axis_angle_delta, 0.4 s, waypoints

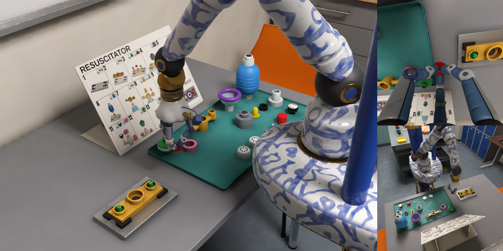R 425 164 121, 0 0 -100, 60 80 0, 6, tips 0 -12 146, 8 5 146, -10 6 146. Base. Camera -248 896 833, 54 -64 -55, -78 -63 -3

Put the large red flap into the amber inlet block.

position: 0.2 13.9 -1.5; rotation: 0.39 0.13 -0.91 1.8; gripper: 0.0; thumb: 0.0 1.1 -0.6; index: -1.4 -0.9 -0.9; middle: 1.5 -0.8 -0.9
base: 0.0 0.0 0.0
